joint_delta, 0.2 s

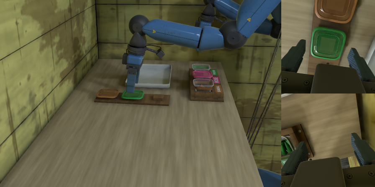R joints 10 -15 133 0 -107 -5, 353 -264 106, 17 -3 -98, -9 -100 1, 94. L joints -6 26 74 -1 -93 4, 618 163 61, 12 0 -99, -2 -100 0, 92. Torso joints 729. Base. Camera 444 1363 520, 11 -92 -38, -99 -12 -1

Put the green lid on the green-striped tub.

L500500500500499500500 B500500500
